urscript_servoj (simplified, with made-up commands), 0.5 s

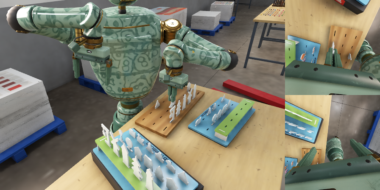R joints 124 24 -96 101 -112 122 -130, 438 -106 312, 2 -16 -99, -28 -95 15, 110. L joints 71 50 -59 130 135 -137 85, 375 205 168, 0 -1 -100, -66 -75 1, 3. Torso joints 319. Base. Camera 1098 66 627, -86 1 -52, 3 100 -3
right: servoj([2.1610, 0.4265, -1.6830, 1.7709, -1.9504, 2.1340, -2.2764])
right: rq_move(0)
left: servoj([1.2334, 0.8699, -1.0325, 2.2643, 2.3486, -2.3953, 1.4821])
left: rq_move(247)
set_torso([0.319])
set_base([0.000, 0.000, 0.0000])

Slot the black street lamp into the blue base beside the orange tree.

left: servoj([0.9527, 1.1296, -0.7264, 2.1266, 2.2512, -2.3316, 0.9332])
left: rq_move(255)
set_base([0.000, 0.000, -0.0001])
